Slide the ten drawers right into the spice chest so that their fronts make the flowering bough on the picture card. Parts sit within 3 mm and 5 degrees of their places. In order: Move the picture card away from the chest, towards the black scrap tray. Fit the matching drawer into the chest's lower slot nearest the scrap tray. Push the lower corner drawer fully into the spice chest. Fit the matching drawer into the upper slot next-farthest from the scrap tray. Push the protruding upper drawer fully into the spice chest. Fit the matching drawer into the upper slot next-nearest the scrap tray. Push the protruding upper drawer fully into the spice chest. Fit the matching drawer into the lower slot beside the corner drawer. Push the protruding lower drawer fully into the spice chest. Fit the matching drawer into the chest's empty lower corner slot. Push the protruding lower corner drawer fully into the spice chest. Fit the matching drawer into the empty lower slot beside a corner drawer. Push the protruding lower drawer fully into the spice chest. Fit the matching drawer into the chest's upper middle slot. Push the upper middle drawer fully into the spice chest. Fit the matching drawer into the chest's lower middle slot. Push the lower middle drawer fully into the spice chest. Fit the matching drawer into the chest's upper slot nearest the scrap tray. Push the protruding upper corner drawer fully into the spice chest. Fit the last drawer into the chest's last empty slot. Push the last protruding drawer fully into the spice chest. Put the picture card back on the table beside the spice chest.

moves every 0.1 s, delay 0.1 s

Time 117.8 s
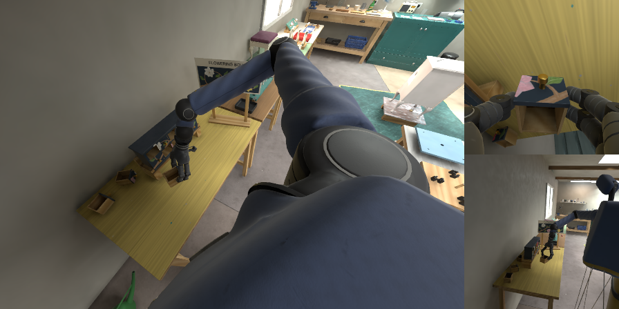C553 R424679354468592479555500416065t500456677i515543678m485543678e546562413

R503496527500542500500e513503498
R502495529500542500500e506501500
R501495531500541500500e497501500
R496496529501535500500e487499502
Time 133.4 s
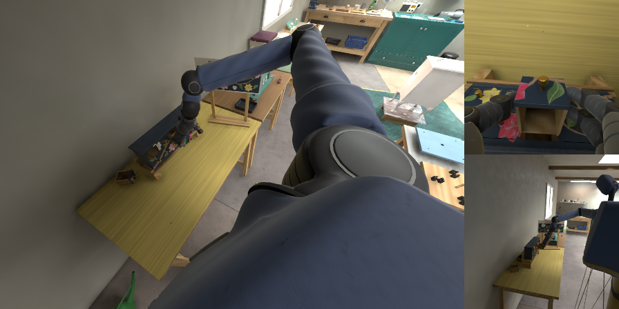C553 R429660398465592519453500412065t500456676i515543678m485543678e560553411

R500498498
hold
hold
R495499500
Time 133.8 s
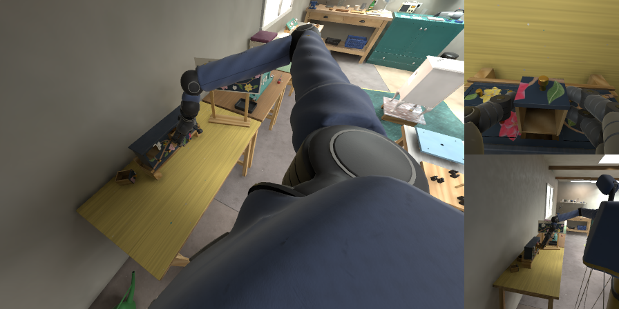C553 R429660399465592520453501412065t500456676i515543678m485543678e560553411

R491499501
R490499502
R491498503
R491498504
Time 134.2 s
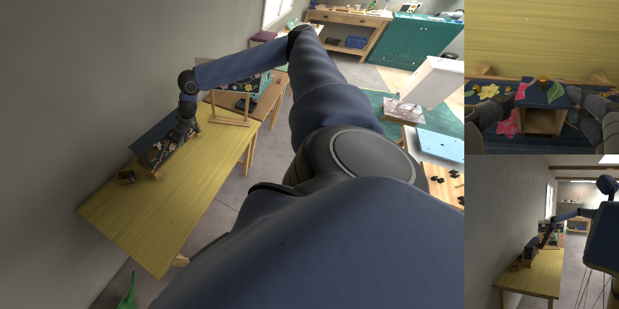C553 R426660400465592519453501412065t500456676i515543678m485543678e557553412

R489498504
R487498505e488498502
R485498506
R487497505
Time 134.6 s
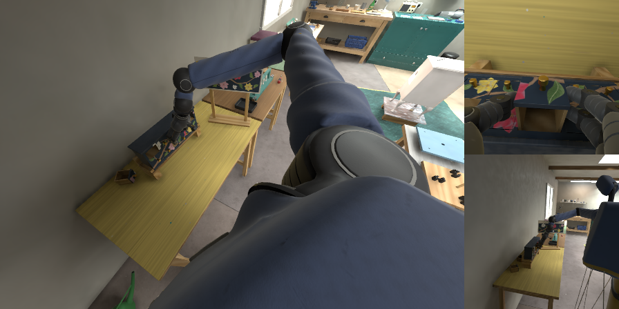C553 R421658403465592520453501412065t500456676i515543678m485543678e552550412

R491496504
R496498501
hold
hold
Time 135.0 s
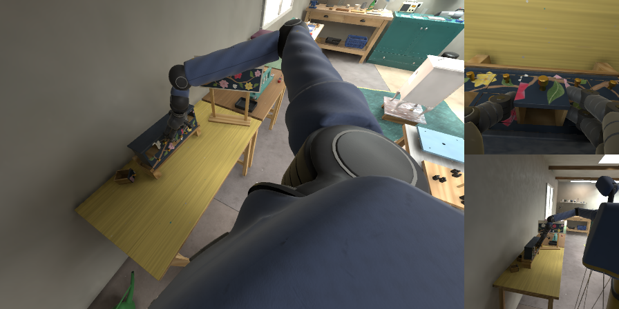C553 R418658405465592520453501412065t500456676i515543678m485543678e549550413

hold
R500499498t500511498i500491499m500492499
Rt500504500i500497500m500497500
Rt500499500i500501500m500501500
Rt500498500i500502500m500502500
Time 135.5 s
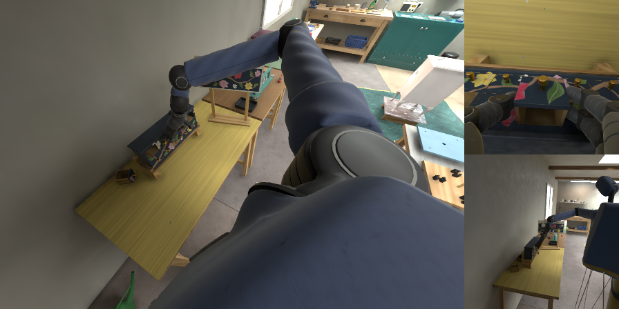C553 R418658405465592520453501412065t500456676i515544678m485544678e549550413

Rt500497500i500503500m500503500
Rt500496500i500504500m500504500
Rt500495500i500504500m500504500
Rt500497500
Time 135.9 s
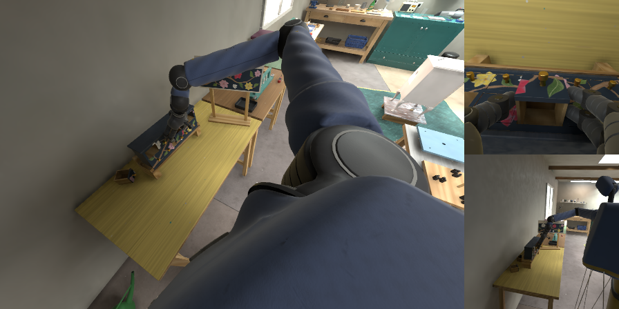C553 R418658405465592520453501412072t500452677i515547678m485546678e549550413

hold
hold
R501499498
R506499495500500499500
R512500492
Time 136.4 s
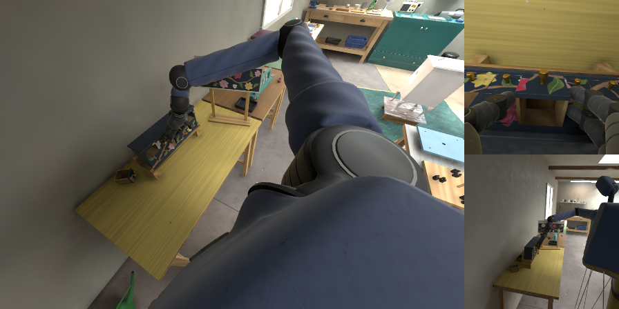C553 R418658404465592520453501412077t500449677i515549678m485549678e549550413

R521503487499500498500
R529506486498500497500
R534507491497500497500
R534507501498500497500e530503495
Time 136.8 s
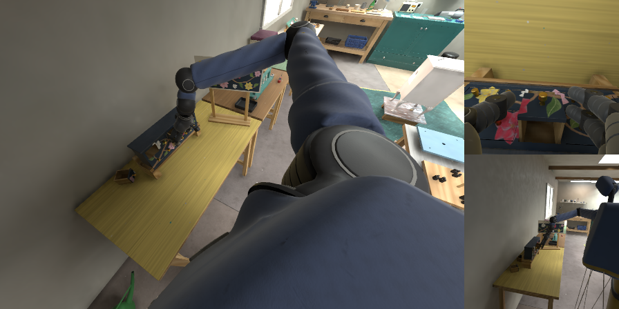C553 R427660400468593518453501412077t500449677i515549678m485549678e555551412

R527507511e527501495
R518505518
R507503518
R496500513
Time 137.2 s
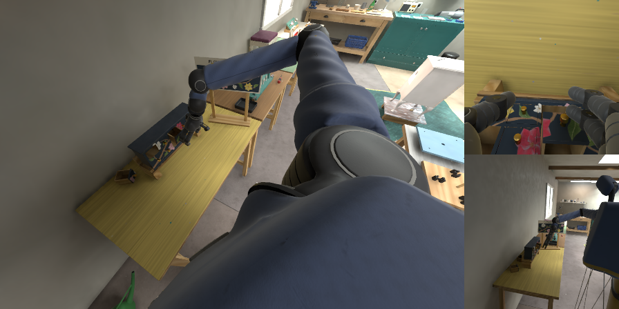C553 R438664406470594516453500412077t500449677i515549678m485549678e566552410

R487496511500500500500
R482493509
R480492509
R481493508
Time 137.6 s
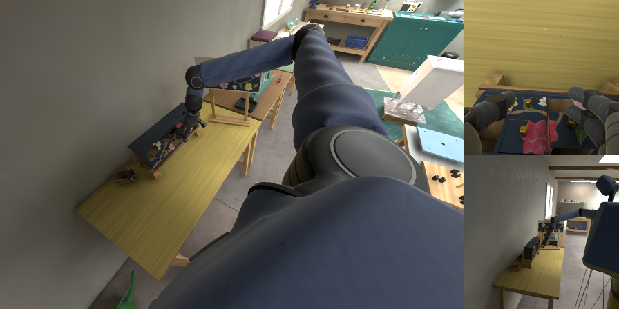C553 R433663411470594516453500412077t500449677i515549678m485549678e563552410

R485495507e486496502
R489497505
R492498503
R494499501
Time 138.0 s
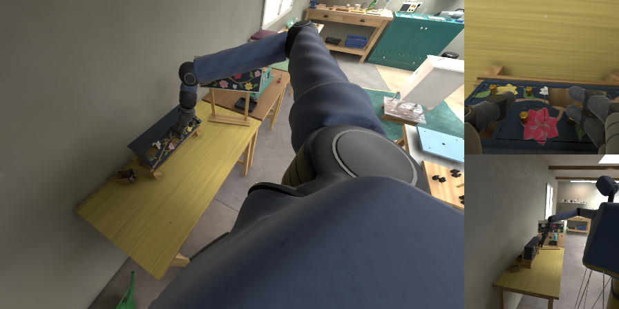C553 R427661414470594516453500412077t500449677i515549678m485549678e557550412

R501498498
R506498495
R506499495
hold
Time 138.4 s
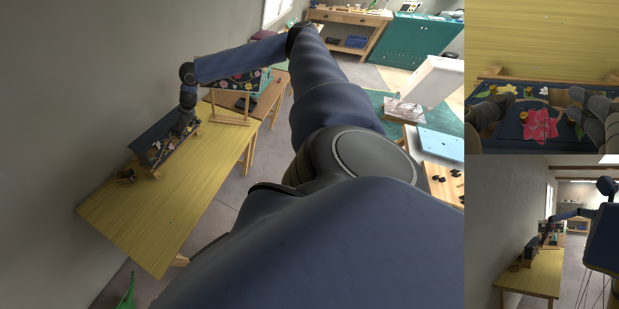C553 R428662414470594516453500412077t500449677i515549678m485550678e557550412

hold
hold
R506494491t500497500i500503500m500503500
R510487482500499499500
R503474474499497498500m500502500
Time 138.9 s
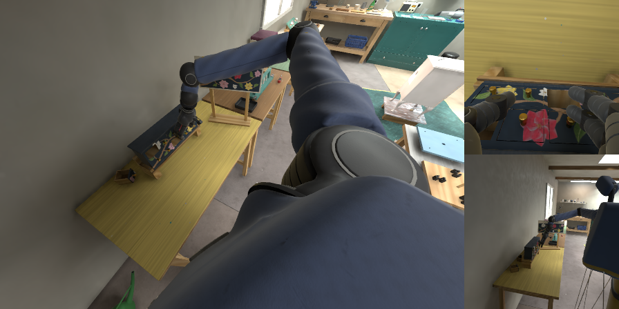C553 R429661412470594516453500412078t500449677i515550678m485550678e559550411

R490463469498496497500e484481502
R476458467498494496500
R465458468498493494500
R455462470497491493500
